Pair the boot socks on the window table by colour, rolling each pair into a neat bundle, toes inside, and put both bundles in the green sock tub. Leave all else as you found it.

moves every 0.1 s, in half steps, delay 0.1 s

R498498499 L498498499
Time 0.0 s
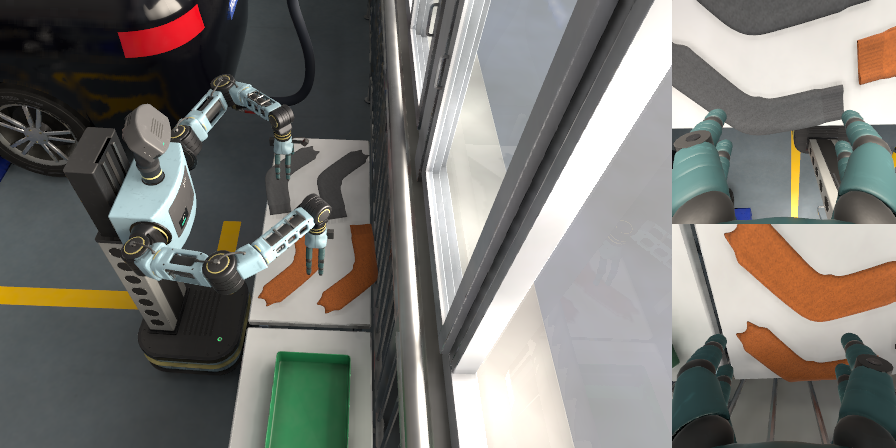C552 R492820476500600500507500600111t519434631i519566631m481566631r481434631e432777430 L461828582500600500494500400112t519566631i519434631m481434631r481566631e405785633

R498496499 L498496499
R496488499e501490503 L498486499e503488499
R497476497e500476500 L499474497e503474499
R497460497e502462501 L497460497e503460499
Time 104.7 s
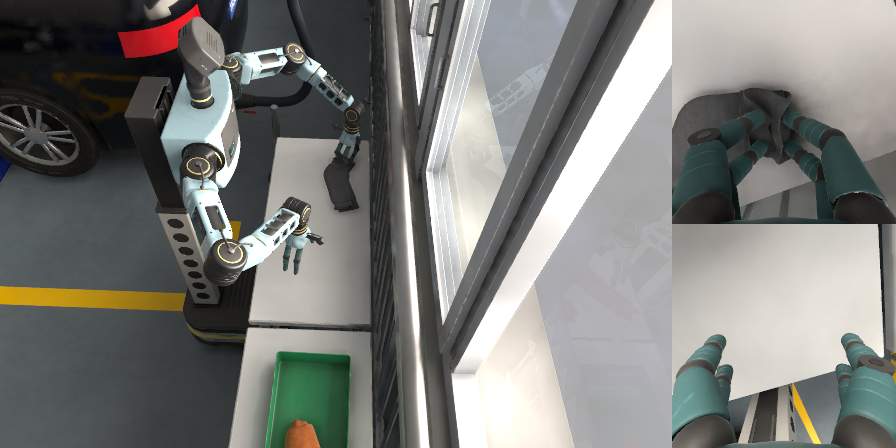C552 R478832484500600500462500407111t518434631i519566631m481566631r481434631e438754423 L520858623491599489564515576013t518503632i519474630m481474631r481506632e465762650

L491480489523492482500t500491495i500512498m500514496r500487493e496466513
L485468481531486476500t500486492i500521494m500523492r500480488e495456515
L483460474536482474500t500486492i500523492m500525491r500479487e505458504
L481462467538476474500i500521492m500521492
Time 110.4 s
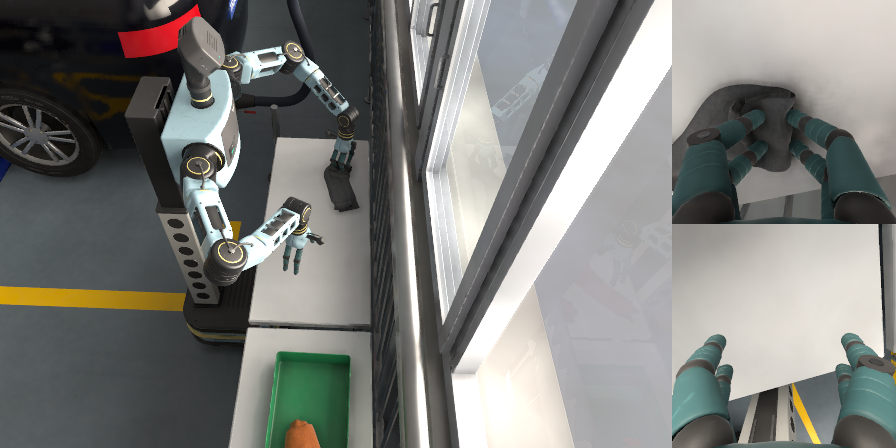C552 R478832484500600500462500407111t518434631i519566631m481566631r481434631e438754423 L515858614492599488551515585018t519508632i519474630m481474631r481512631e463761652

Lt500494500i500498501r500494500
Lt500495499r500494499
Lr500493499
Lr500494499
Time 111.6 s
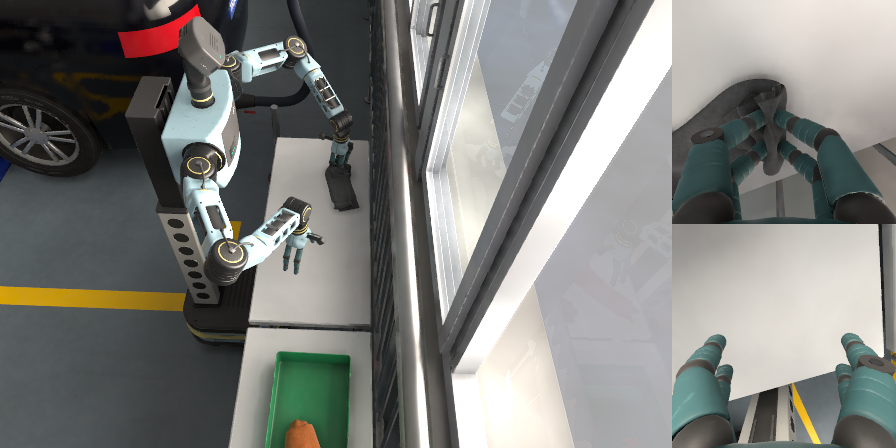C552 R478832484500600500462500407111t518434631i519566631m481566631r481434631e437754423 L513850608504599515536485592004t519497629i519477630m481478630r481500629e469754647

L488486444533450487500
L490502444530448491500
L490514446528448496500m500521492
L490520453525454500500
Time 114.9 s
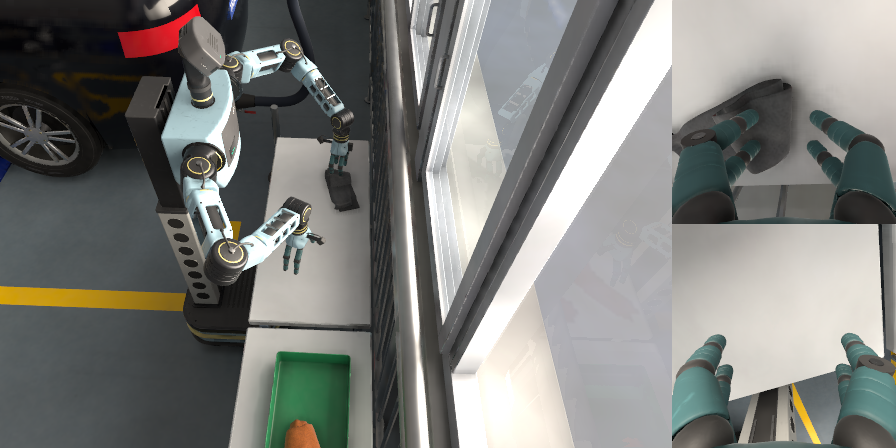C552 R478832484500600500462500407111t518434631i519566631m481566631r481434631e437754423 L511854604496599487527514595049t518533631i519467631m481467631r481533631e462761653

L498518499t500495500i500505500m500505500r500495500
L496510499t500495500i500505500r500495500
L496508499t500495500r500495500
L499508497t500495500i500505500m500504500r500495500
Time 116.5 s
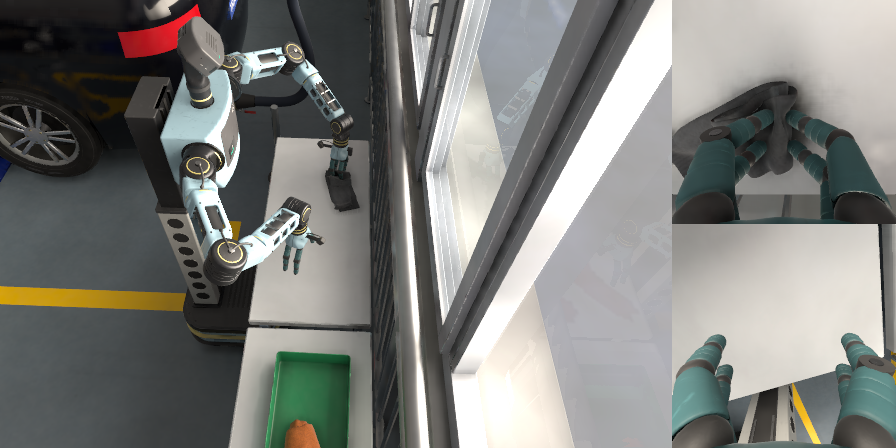C552 R478832484500600500462500407111t518434631i519566631m481566631r481434631e438754423 L511858602496599486527515595010t518508631i519482631m481473630r481510631e464762651

Lt500494500r500495500
L496506499504498499500t500494500r500495500
L497486491516494497500r500495500
L496466480529488495500r500494500
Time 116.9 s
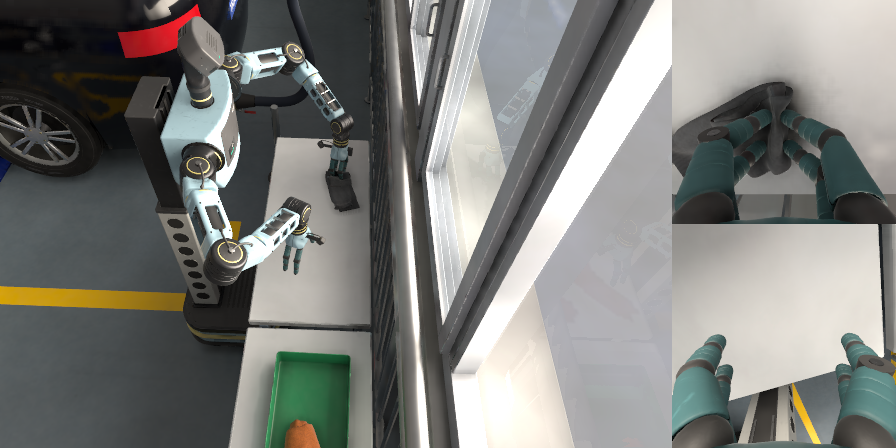C552 R478832484500600500462500407111t518434631i519566631m481566631r481434631e438754423 L511858602496599486527515595007t518503632i519480631m481473630r481506631e464762651

L497448470540482492500t500494497i500507498m500505500r500494497
L499442462545476491500t500489494i500517494m500516497r500487492
L501444450546466494500t500484490i500526489m500525492r500480486
L503454438544456495500i500526489m500522492r500482488e563488400
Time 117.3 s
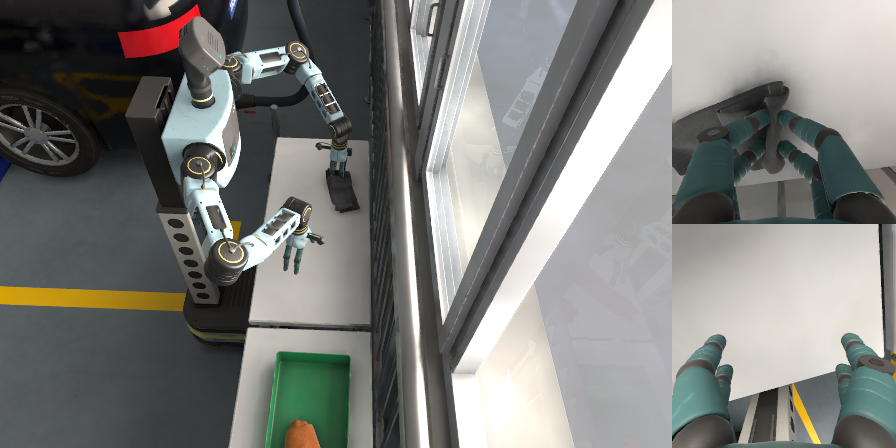C552 R478832484500600500462500407111t518434631i519566631m481566631r481434631e437754423 L511849597501600509516491598003t518500631i519481631m481478630r481498629e471757644

L506468428540448498500t501484490
L506486428536446499500m500519493
L506506428531446501500
L503522432528448505500
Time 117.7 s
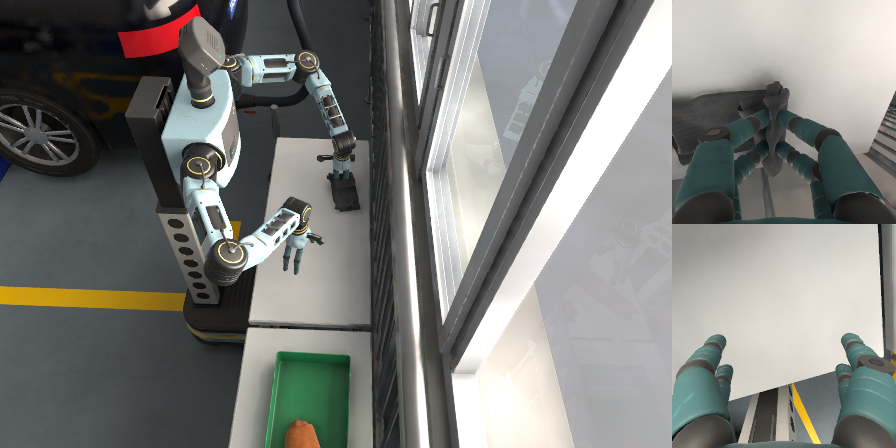C552 R478832484500600500462500407111t518434631i519566631m481566631r481434631e437754423 L512844587495595530489470595002t518500631i519482631m481479630r481498628e479758629

L502530440523454505500
L501530452517464505500
L499520470510478501500
L497510489504490499500
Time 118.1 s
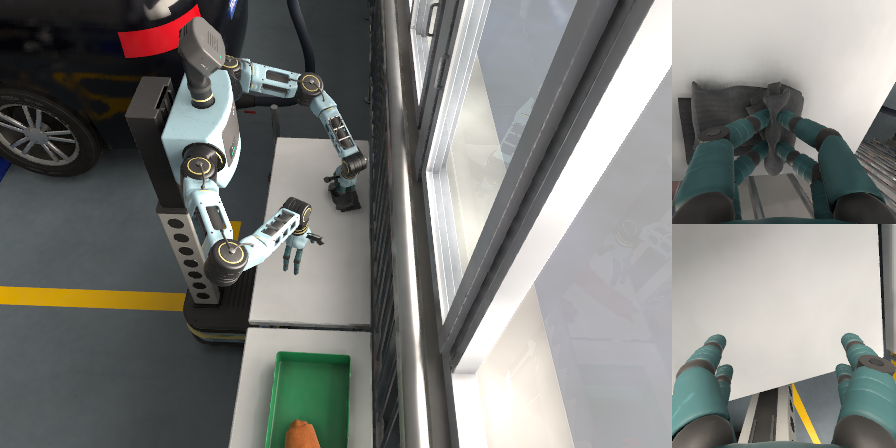C552 R478832484500600500462500407111t518434631i519566631m481566631r481434631e437754423 L513849575480589542463454581002t518500631i519482631m481479630r481497628e481767605

hold
L499500504
hold
Lt501485491
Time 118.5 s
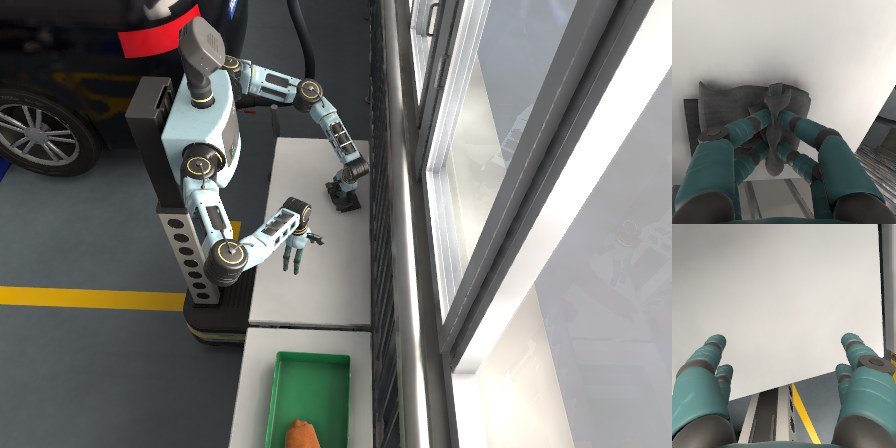C552 R478832484500600500462500407111t518434631i519566631m481566631r481434631e437754423 L513850574479588542461453579002t518500631i519482631m481479630r481497628e481767604

L501494496498500499500t501494495i500518493m500513496r500493495
L503488490494500498500t501516501i500500499m500498500r500516502
L503470490485500493500t501531501i500484500m500486501r500536503
L500452500475500488500t500534501i500478501m500482502r500539503
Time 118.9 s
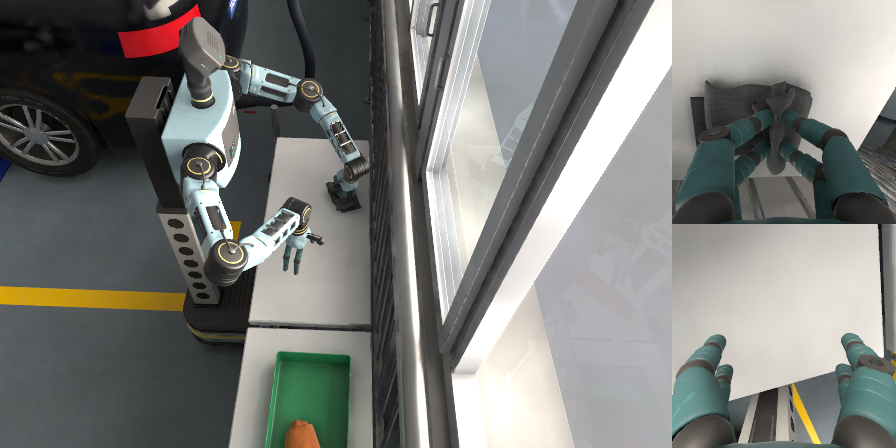C552 R478832484500600500462500407111t518434631i519566631m481566631r481434631e437754423 L514849573480589541461455580009t519508631i519483630m481479630r481504629e481766604

L495450522464510489500t500525499r500529501e501452609
L491462543454524492500t500512499i500490500r500514499
L484480562448538492500t500504499m500497500
L481496574444546491500i500499500
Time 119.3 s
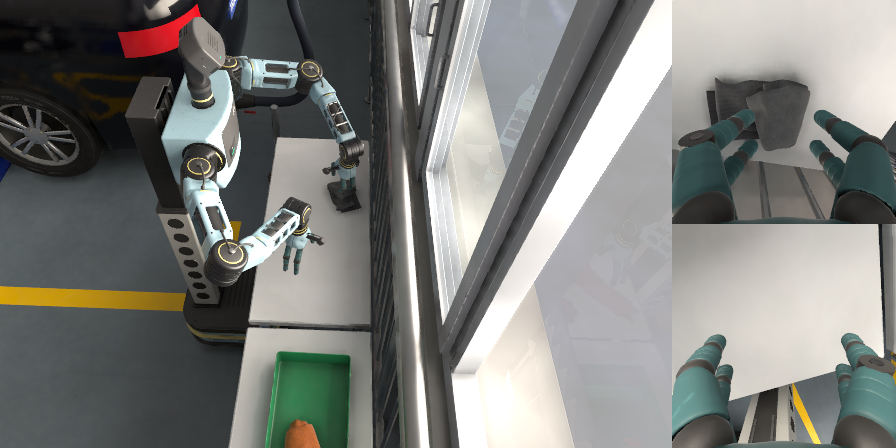C552 R478832484500600500462500407111t518434631i519566631m481566631r481434631e437754423 L513842577489597521466477591060t519538631i519462631m481463632r481538631e481759621

L480516576447546489500
L482534570452544487500
L488532551466530487500
L493518527482516492500
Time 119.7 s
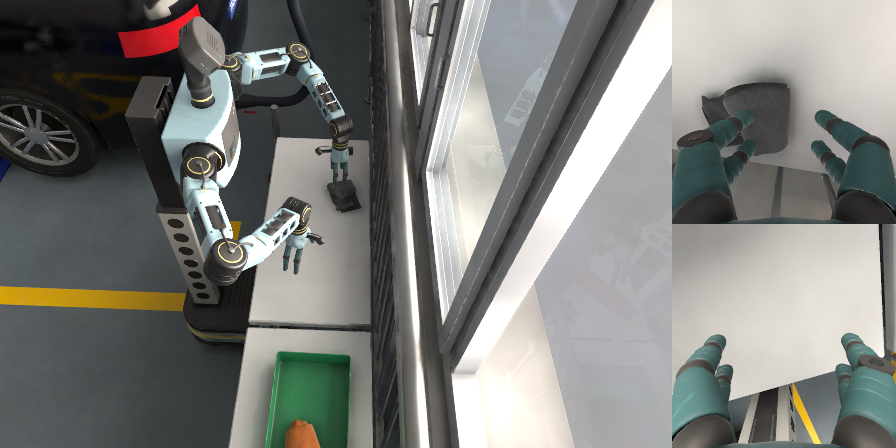C552 R478832484500600500462500407111t518434631i519566631m481566631r481434631e437754423 L510846589500599489494511599061t519539631i519462631m481462631r481539631e466759649

hold
hold
hold
L509518492500496500500t500496500i500503500m500503500r500496500
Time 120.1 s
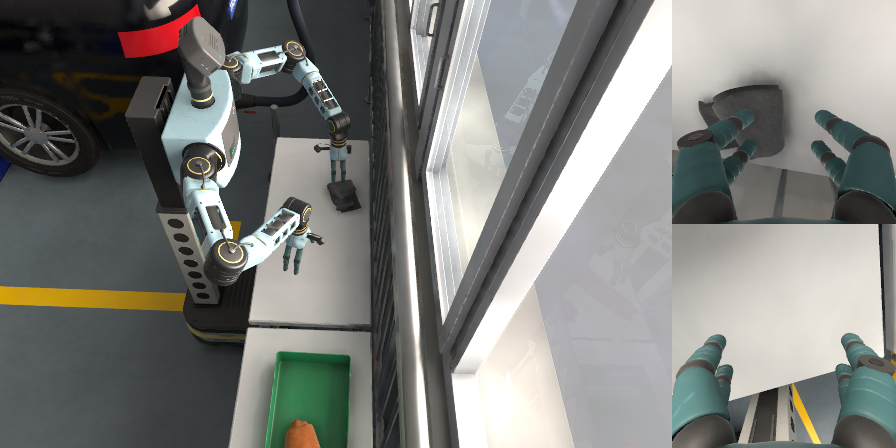C552 R478832484500600500462500407111t518434631i519566631m481566631r481434631e437754423 L510846590501599486497514599061t519539631i519462631m481462631r481539631e465760651

L517536485500494500500t500495500i500505500m500505500r500495500
L522550484500494500500t500495500i500505500r500495500
L519548487500496500500t500495500i500505500m500505500r500495500
L511542493500496500500t500495500i500505500m500505500r500495500
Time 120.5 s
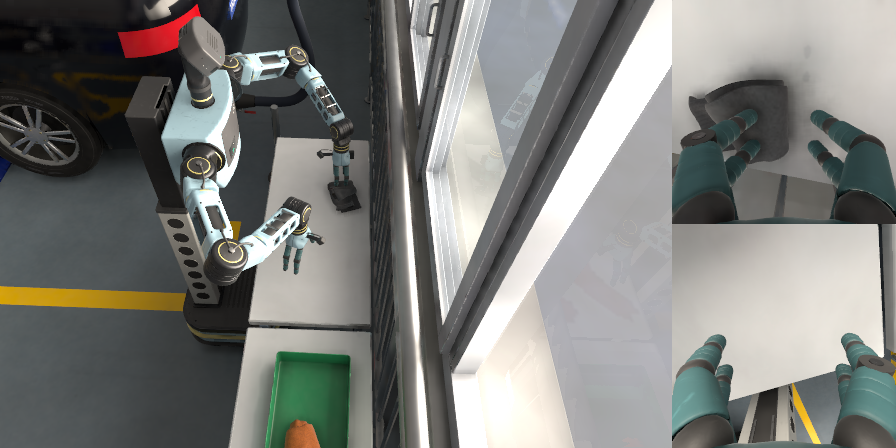C552 R478832484500600500462500407111t518434631i519566631m481566631r481434631e437754423 L514854588501599486494514599050t519533631i519467631m481467631r481534631e468764646

L503530497t500495500i500505500m500505500r500495500
L499518497t500495500i500505500m500505500r500495500
L499512497t500495500i500505500m500505500r500495500
Lt500495500i500505500m500505500r500495500
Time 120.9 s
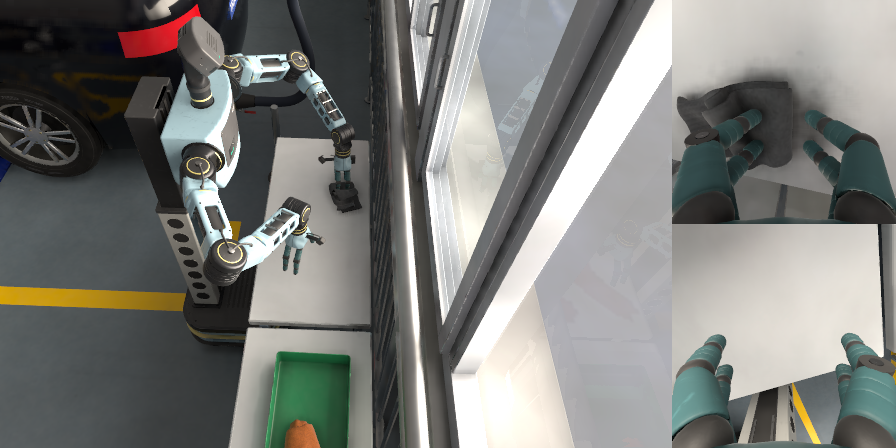C552 R478832484500600500462500407111t518434631i519566631m481566631r481434631e437754423 L514857587501599485493515599040t519527631i519471631m481470631r481528631e468766644

L498512499t500496500i500505500m500505500r500495500
L498512499t500496500m500505500r500495500
L498512499t500496500i500504500m500505500r500495500
L498512499t500496500i500499500m500505500r500495500
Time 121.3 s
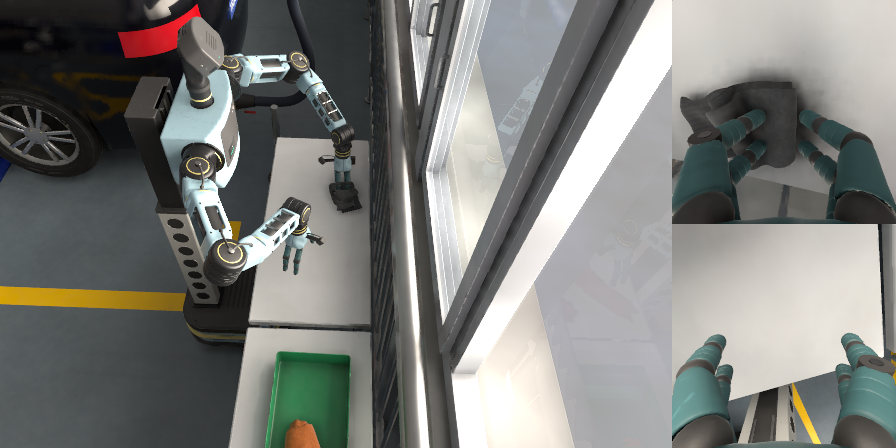C552 R478832484500600500462500407111t518434631i519566631m481566631r481434631e438754423 L515857586501599485493515599031t519522631i519474630m481474631r481522631e469766644

Lt500496500i500498501r500496500
L498512499t500496500m500501500r500496500
Lt500496500m500499500r500496500
Lt500496500r500496500
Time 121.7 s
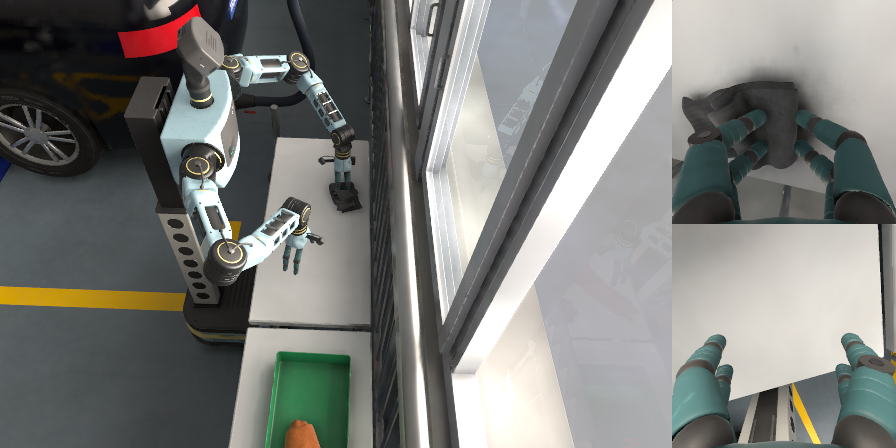C552 R478832484500600500462500407111t518434631i519566631m481566631r481434631e438754423 L515857585501599485493515599026t519517631i519475630m481475630r481518631e469766643

Lt500496500r500495500
L497512501t500496500m500499501r500495500
Lt500495500r500495500
Lt500495500m500499501r500495500
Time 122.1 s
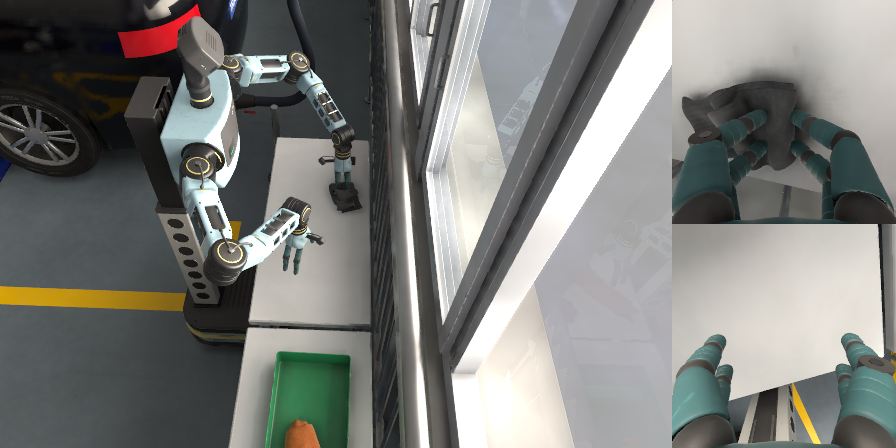C552 R478832484500600500462500407111t518434631i519566631m481566631r481434631e438754423 L515857585501599485493515599021t519512631i519475630m481474630r481513631e469766643

Lt500495500r500495500
Lt500495500r500495500
L498510499506500500500t500495500r500494500
L501490492516498501500t500495500r500494500e520486477
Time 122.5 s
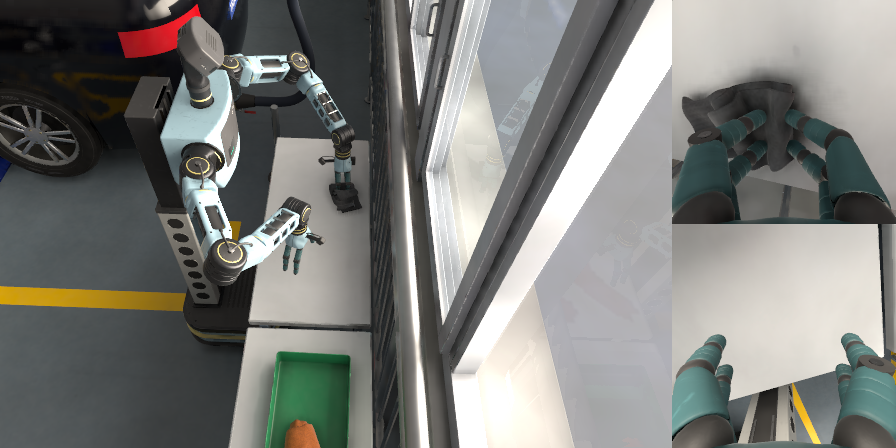C552 R478832484500600500462500407111t518434631i519566631m481566631r481434631e438754423 L515857585501599485493515599017t519508631i519474630m481474630r481510632e469766643

L502468482529496503500t500494500r500493499
L505448470539494502500t500494500r500493499
L504438459545490504500t500496498i500504499m500504499r500494497
L507440446547486504500t500491495i500516496m500516496r500486493
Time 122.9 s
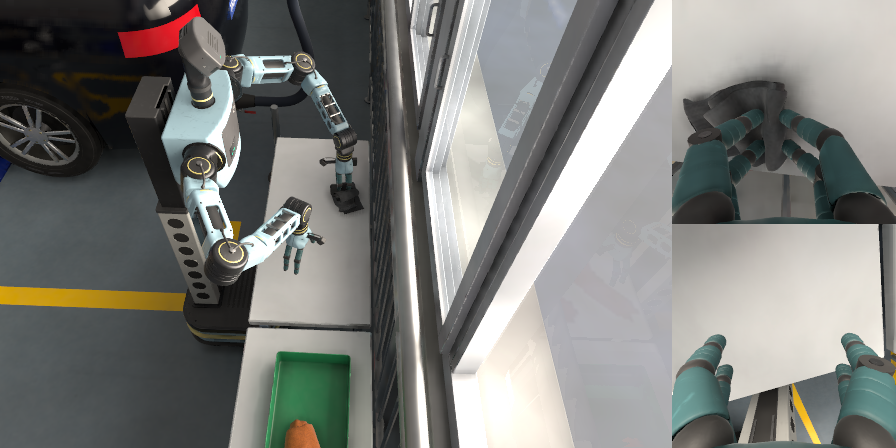C552 R478832484499600500462500407111t518434631i519566631m481566631r481434631e438754423 L516851582500600501490499600014t519502632i519472631m481472631r481504632e473763638

L511448432544482506500t500487492i500525492m500525492r500478487
L513464425541480504500t500486492i500525491m500526491r500478486
L514482423536478505500t500488493
L512506422529480501500i500521492
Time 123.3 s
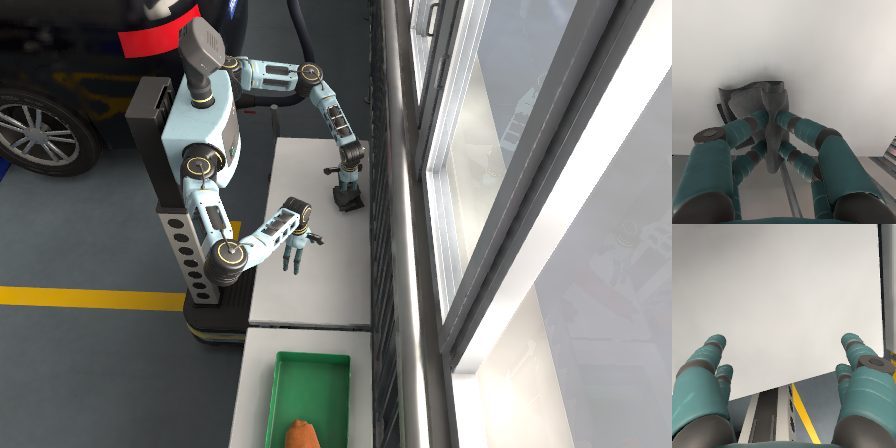C552 R478832484500600500462500407111t518434631i519566631m481566631r481434631e437754423 L519843569493595529478470593003t518498629i519480630m481478630r481500630e482761612

L511524426523480495500
L508532435516484490500r500479487
L506532447511488487500
L504522468504492489500
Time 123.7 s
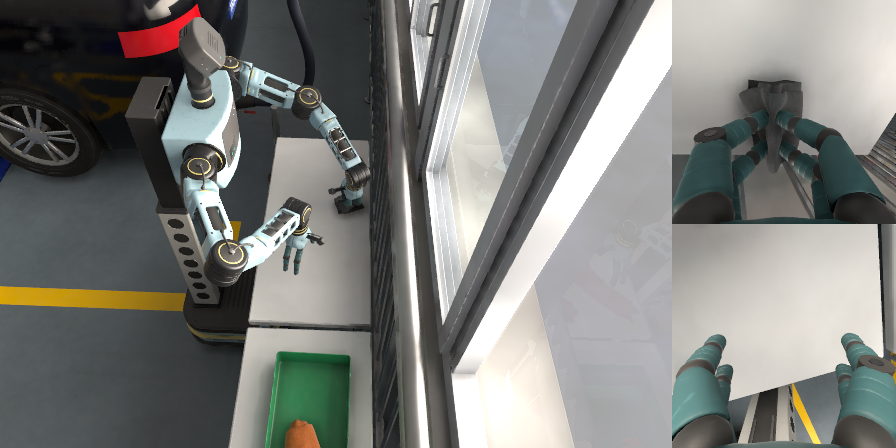C552 R478832484500600500462500407111t518434631i519566631m481566631r481434631e437754423 L521848557491592539468460586002t518498629i519480630m481478630r481500630e479767590

L500512485
L501504498t500487493
hold
hold
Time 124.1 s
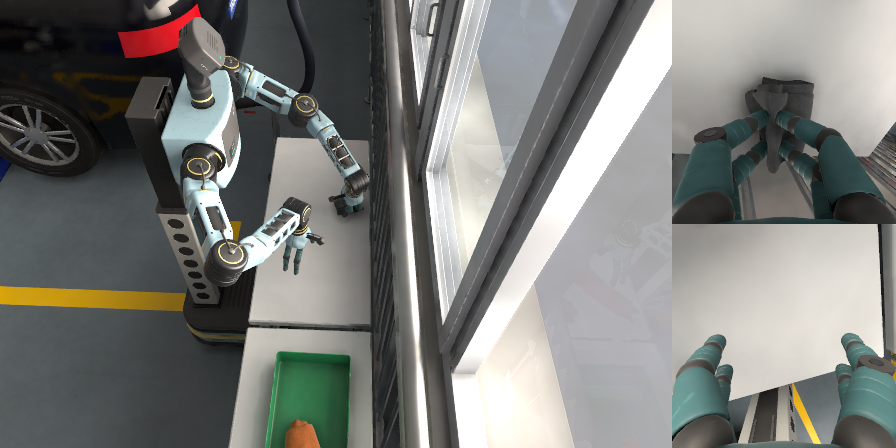C552 R478832484500600500462500407111t518434631i519566631m481566631r481434631e437754423 L521849555493592539465461585002t518498629i519480630m481478630r481500630e478769587

L499494496498500499500
R500500506 L501484490494500498500t500495496i500516495m500518494r500487492
R514502530498494499500 L502466492485500500500t500515501i500501499m500502499r500510500e516472528
R528506557498488499500 L499448502479498502500t500535502i500486501m500488501r500532502
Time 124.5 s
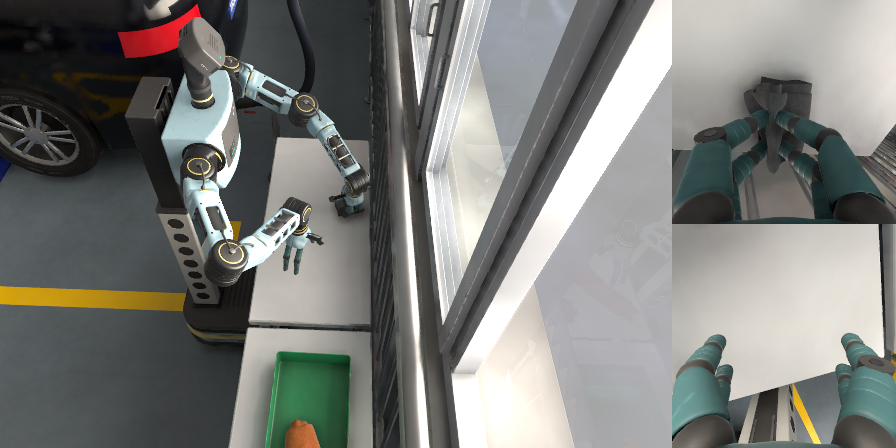C552 R479832485500600500463500407111t518434631i519566631m481566631r481434631e439754424 L522847553494593536465464587005t518502630i519481630m481478630r481502630e479767588

R543508583500482500500 L493440523479496506500i500481501m500483501r500537501
R550510600501478498500 L484442545485494508500t500526500i500482502m500482501r500533499
R556510608501476498500 L468448576488492505500i500491501m500491500r500516499
R559510613501474498500e597516590 L455450603490490499500t500506499r500505499
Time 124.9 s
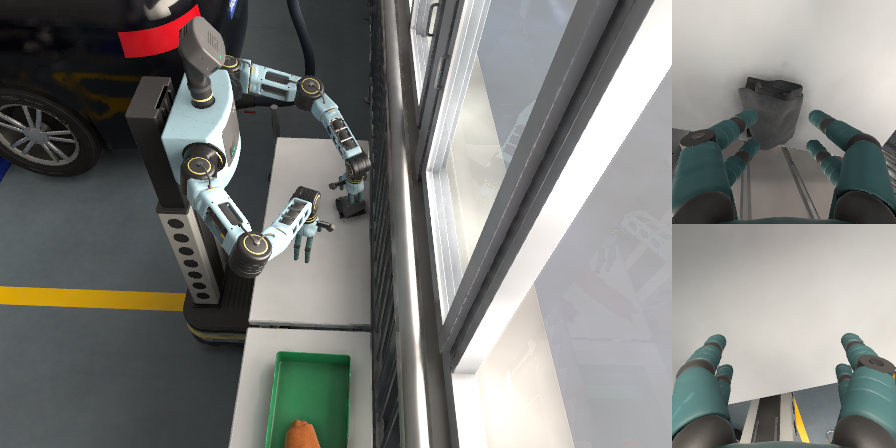C552 R486834499499600500473499404111t518434631i519566631m481566631r481434631e451757431 L520838558491596527464472589055t518535632i519464631m481463631r481537631e483761600

R559510617501474498500 L440456630491488495500i500499500e479462672
R559510617501476498500 L435460645491488495500r500499500e458460673
R558512615501476498500 L432470648490486497500e437466665
R556514608503476497500 L433480645490486497500e421474649
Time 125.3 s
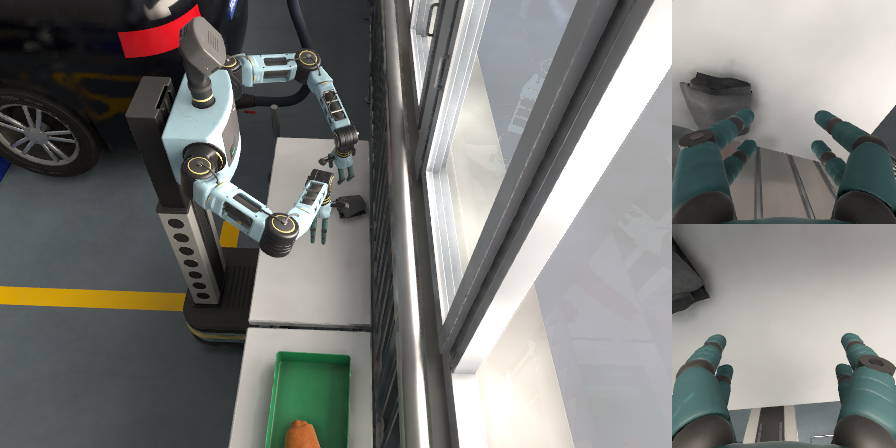C552 R496836519499600499488499401111t518434631i519566631m481566631r481434631e468760449 L510831580494598520457480588060t518538631i519462632m481461631r481539631e479754629

R553514603503476497500 L435490639490486497500
R552514600503478497500 L436498635489486496500
R554516601501478496500 L436504637489486496500
R554518601501478496500 L435508639487486496500
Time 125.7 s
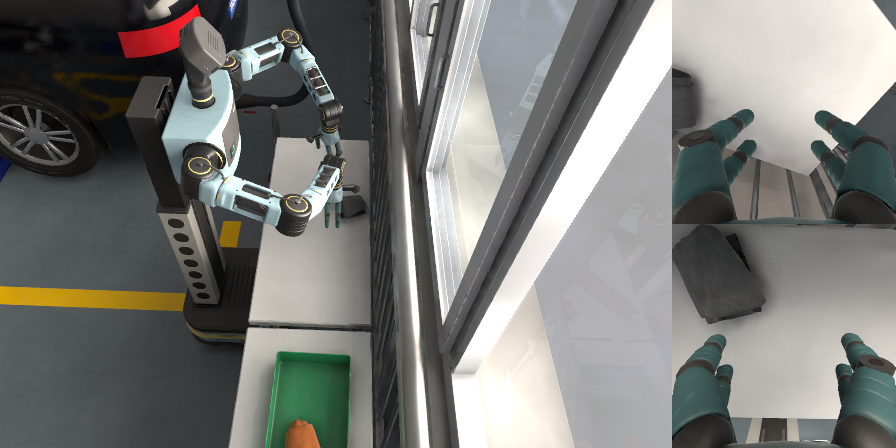C552 R507840541499600499504500400111t518434631i519566631m481566631r481434631e477764474 L497830607497599511448489585061t518539631i519462632m481461631r481538631e456751660

R549518595501478498500 L436510635487488496500
R546516586501480496500 L441510626489488496500
R538514571503484497500 L450508604490490497500
R531512554503488497500 L462506580492492498500
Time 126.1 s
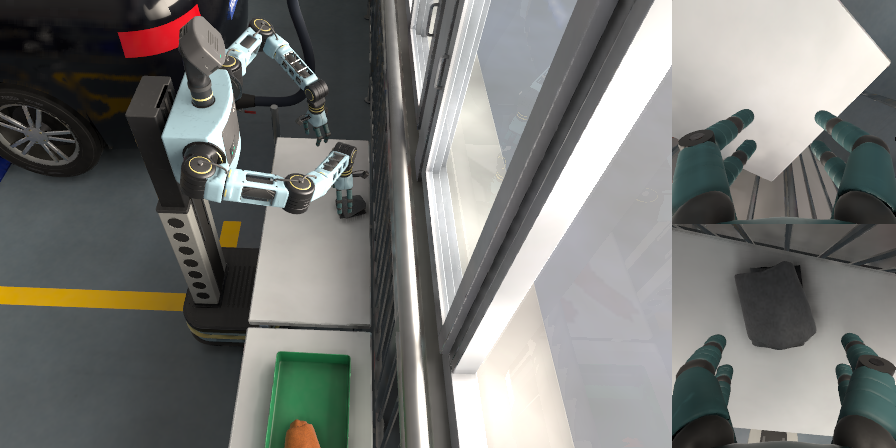C552 R515843557499600499517499401111t518434631i519566631m481566631r481434631e477767495 L486831630499600502442498581061t518539631i519462632m481461631r481538631e430750672

R519506531 L475504547
R511502512501496496500
hold
L499498497
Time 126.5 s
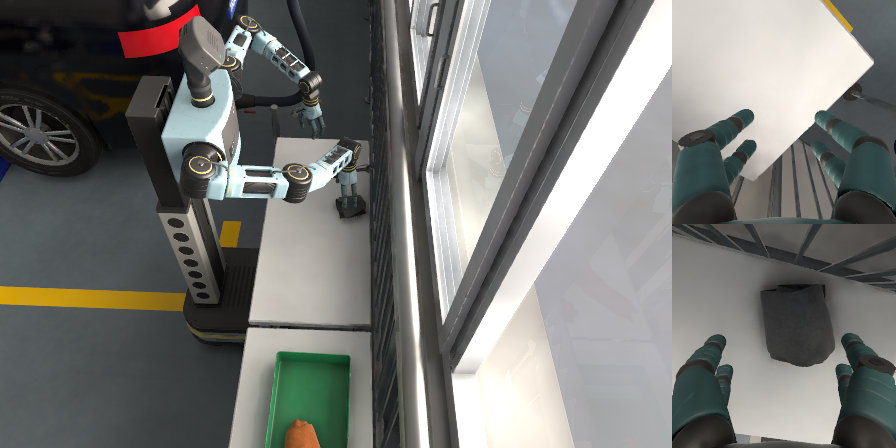C552 R518844562500600500520500402111t518434631i519566631m481566631r481434631e475767501 L483832636500600500441500580061t518539631i519462632m481461631r481538631e423749673

hold
hold
hold
R497498497 L499498497
hold
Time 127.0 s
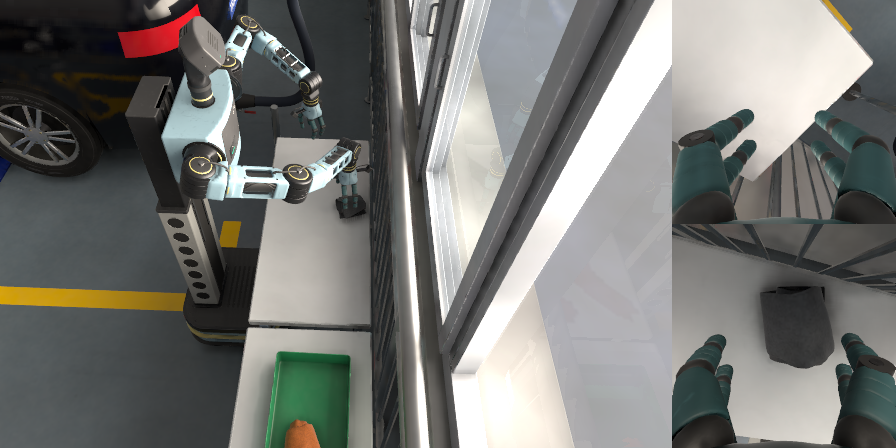C552 R518844562500600500520500402111t518434631i519566631m481566631r481434631e476767501 L483832636500600500441500580061t518539631i519462632m481461631r481538631e423749673

R497498497
L497498497
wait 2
L499498497
R502504492501496498500
